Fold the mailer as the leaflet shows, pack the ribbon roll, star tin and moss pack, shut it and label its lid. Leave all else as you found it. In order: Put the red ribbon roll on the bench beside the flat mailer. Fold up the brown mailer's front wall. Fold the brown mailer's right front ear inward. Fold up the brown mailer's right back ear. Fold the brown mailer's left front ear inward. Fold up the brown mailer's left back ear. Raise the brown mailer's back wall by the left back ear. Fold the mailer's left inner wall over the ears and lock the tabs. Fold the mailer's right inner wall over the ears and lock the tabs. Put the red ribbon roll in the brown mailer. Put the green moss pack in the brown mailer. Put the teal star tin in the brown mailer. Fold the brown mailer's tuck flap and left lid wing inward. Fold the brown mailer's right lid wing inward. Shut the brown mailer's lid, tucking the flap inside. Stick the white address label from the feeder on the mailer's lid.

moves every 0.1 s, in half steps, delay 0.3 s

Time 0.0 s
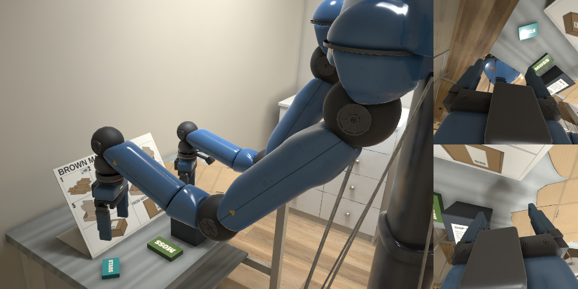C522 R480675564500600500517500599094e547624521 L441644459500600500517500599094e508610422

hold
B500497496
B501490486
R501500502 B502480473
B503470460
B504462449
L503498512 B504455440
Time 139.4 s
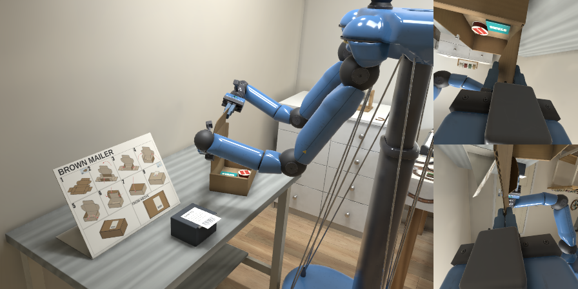C522 R516630657465532412591534476006e602634668 L506660618519557580403500524031e571636551

R509524496520502578500
R508524497520500578500
R505526497521500580500
R501526497520502578500
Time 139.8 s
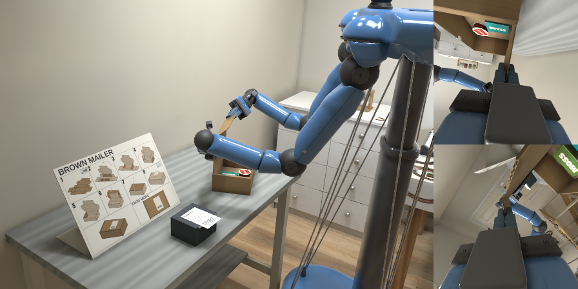C522 R520633656451519415555582486006e613640663 L506660618520557580403500524009e571636551

R496526498520502578500
R494526499520502575500
R492524498518502572500
R490522499517500570500
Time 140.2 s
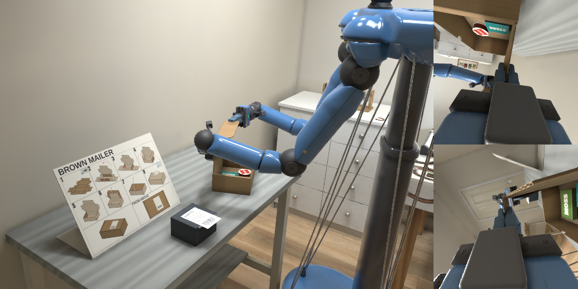C522 R521638656445499417499600499006e619642659 L506660618519557580403500524009e571636551

R490516499517500558500
R496504498504502509500
R503490498492500458500
R507482496485500433500
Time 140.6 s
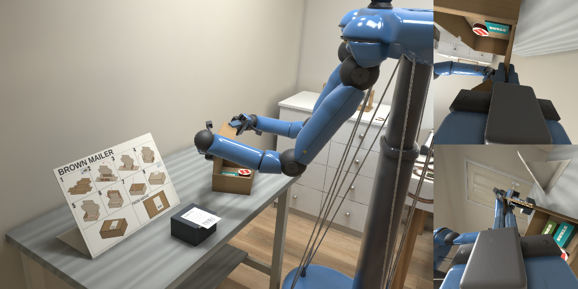C522 R520643656450480415446584512006e614641662 L506660618519557580403500524009e571636551

R507480496483500430500
R505480497481500431500
R501480497482500433500
R501484497485500440500
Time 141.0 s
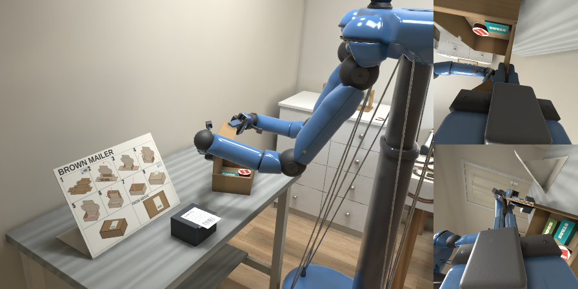C522 R520641656447487416463592509006e617642660 L506660618519557580403500524009e571636551

R501486497488500453500
R501492497492500474500
hold
hold
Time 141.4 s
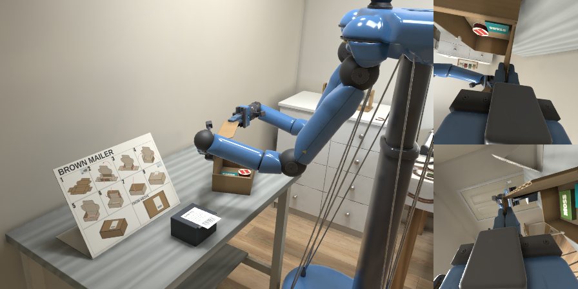C522 R521637656445504417511599497006e619642659 L506660618520557580403500524009e571636551

R501500497500500500524
hold
hold
hold
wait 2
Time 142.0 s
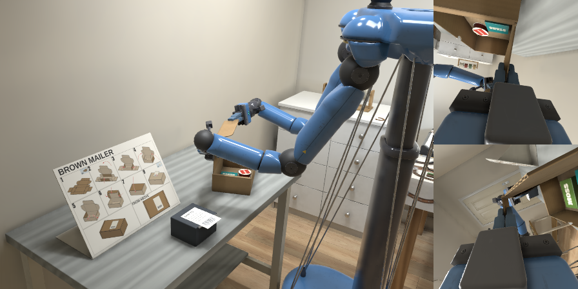C522 R521636656445508417523597494006e618642660 L506660618520557580403500524009e571636551

R503498505
R519496528
R533496555499500496500
R527504571500506478500
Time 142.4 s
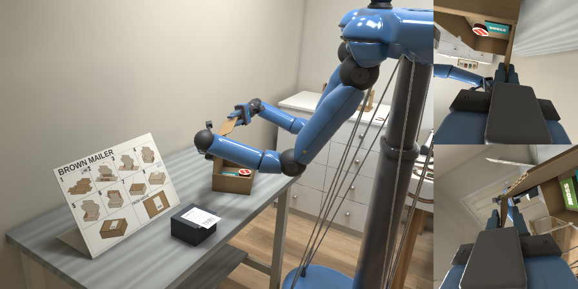C522 R521636656445508417523597494030e618642659 L506660618520557580403500524009e571636551

R511516576503514457500
R496526574505520442500
R487534571505522430500
R483538566507522424500
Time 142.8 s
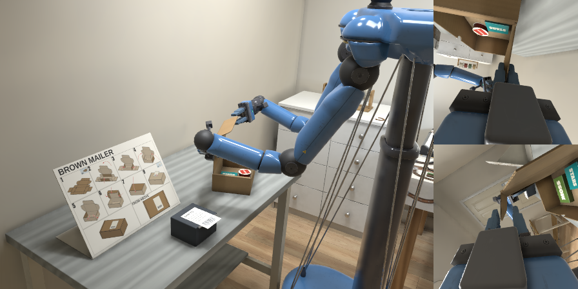C522 R526636666444512418530595494030e619642663 L506660618520557580403500524009e571636551

R479540559510522424500
R469544544516520425500
R457548526517518427500
R439544506512512442500
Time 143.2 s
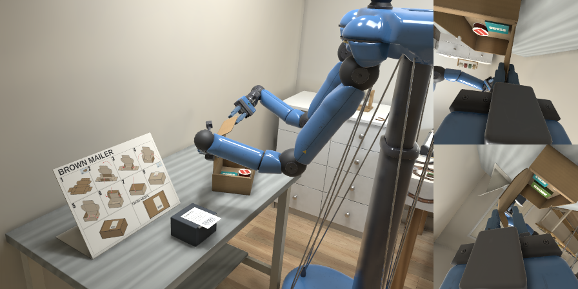C522 R524644682447543428571569489030e612638671 L506660618520557580403500524009e571636551

R425536494506506458500
R427526488501502476500
R441516486498500489500
R467508490498500497500
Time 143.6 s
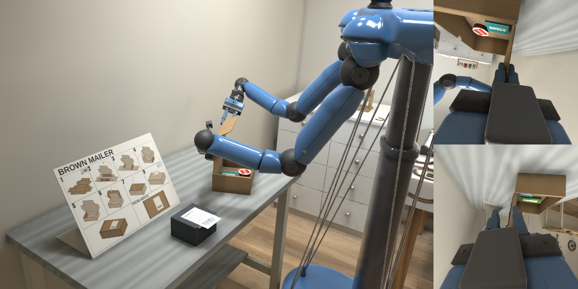C522 R515654688469573439595526483030e595627677 L506660619520557580403500524009e571636551

hold
hold
hold
R495502489499500498540
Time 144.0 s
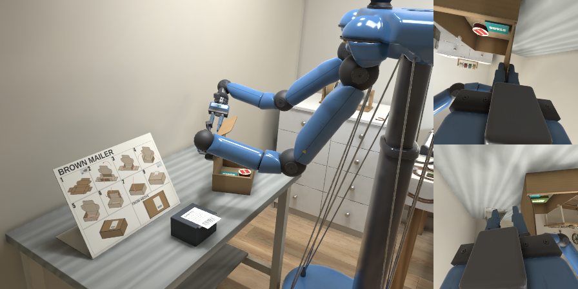C522 R502658686479576438598513483030e583616680 L506660619520557580403500524009e571636551

R494504476496500498540
R506504470493500497540
R527504468491500494540
R550504467486498493540
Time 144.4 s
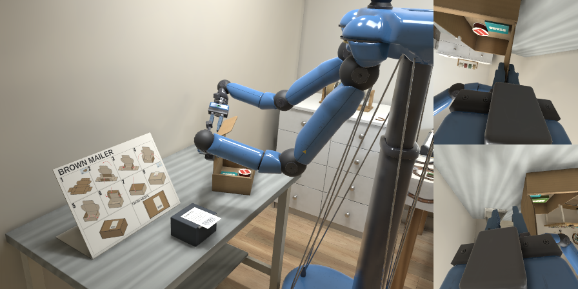C522 R502658685479576438598513483030e582616679 L506660619520557580403500524009e571636551

R565504465481498493536
R558504450478498493500
R539504432478498493500
R513502425482498495500
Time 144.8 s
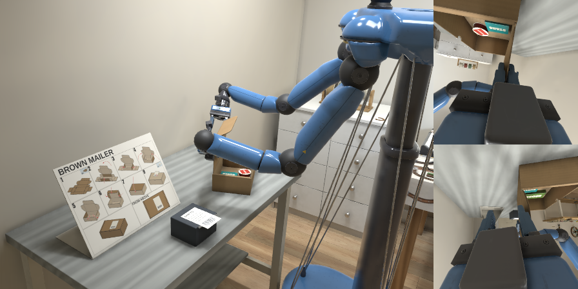C522 R507659678482572433598508482058e586621676 L506660619520557580403500524009e571636551

R495502427486500497500
R483500437490500499500
R482498454491500501500
R489500476
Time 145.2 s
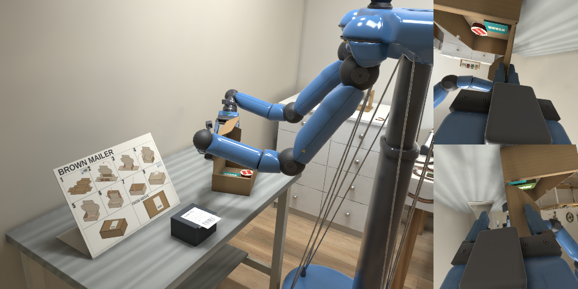C522 R516660665486562423598501482080e593629671 L506660618521557579403500525009e571636551

R497500492
hold
hold
R500500500500500500460
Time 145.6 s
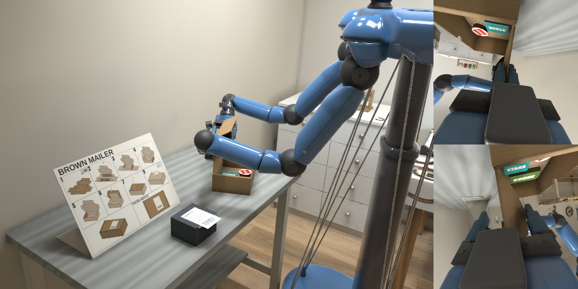C522 R513660655486557419598500483080e593630667 L506660618519557580403500524009e571636551

R500500500500500500460
R500500500500500500460
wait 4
R500500500500500500460
R500500500500500500460
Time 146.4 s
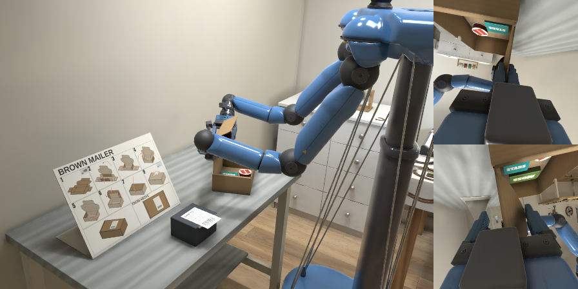C522 R513660655486557419598500483080e593630667 L506660618519557580403500524009e571636551

R498498501501502502460
R498498501501502502460
R500500500500500500500
hold
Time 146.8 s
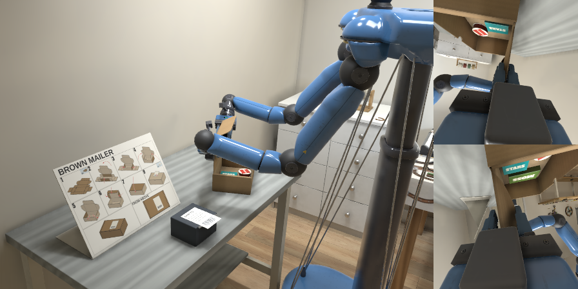C522 R513660655486557419599500483040e593630667 L506660619519557580403500523009e571636551

hold
hold
hold
hold
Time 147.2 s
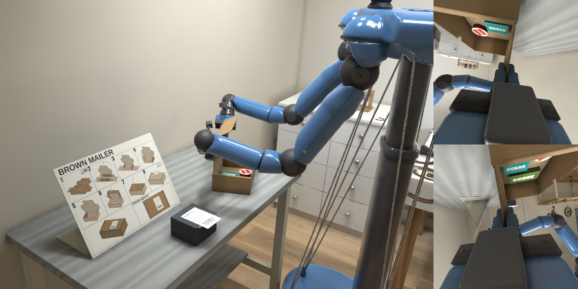C522 R513660655487557419599500484010e593629667 L506660619520557580403500524009e571636551

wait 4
R497500499
hold
hold
R500500500500506500530 L503500501500498500531
R504500499 L504500499500496500500
R507500500 L509500499500494500500
R510500501 L511500498500492500500
R511498502 L511496495500492500500
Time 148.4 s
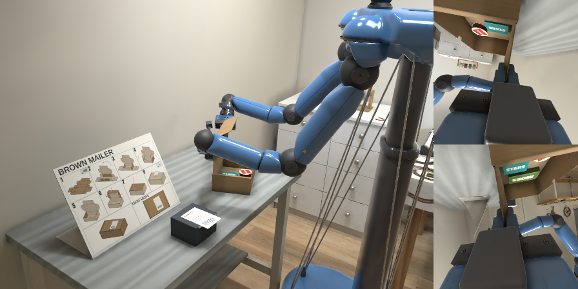C522 R513660655487557419599500484010e592629667 L506660619519557580403500524009e571636551

R513492508 L508490487500494500500
R514480525 L503480472
R515470541500502500500 L498470456
R513458556502508506500 L493460442
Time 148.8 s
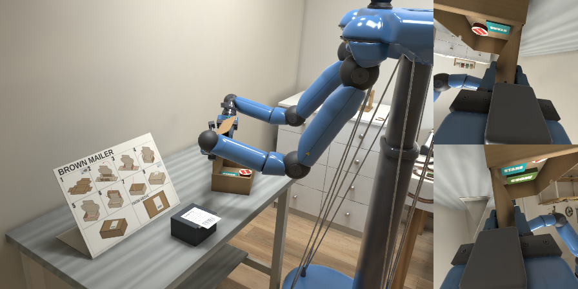C522 R515660655486557419598500482040e595631667 L508660618516557580402500519040e575638550

R507458562504514509500 L490448437499500503500
R500482543503508505500 L489426450494498523500
R490508518500496500500 L489406469489496545500
R486520507501490497500 L491400489483494554500
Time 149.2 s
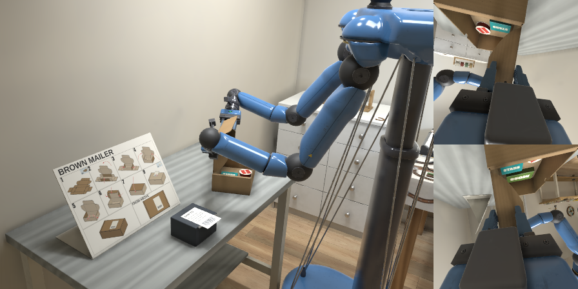C522 R518654664482558420598502479040e597631670 L508653609515557581402500518040e576639547

R486524504501490497500 L493404507475492552500
R484524505 L498424542465486542500
R483524506503498501500 L507444572460480531500
R484524508 L513456589460480526500
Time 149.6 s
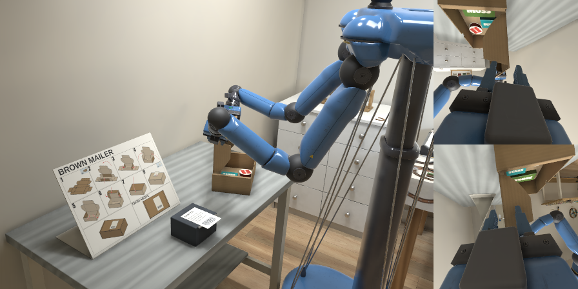C522 R516653670481558421598504479040e594628674 L506635601495565576405473516040e576639546

R484522508504500502500 L516466594462480522500
R483522506 L519480595469482515500
R483522506504502502500 L523492597476484511500
R483522506 L526500598479486509500
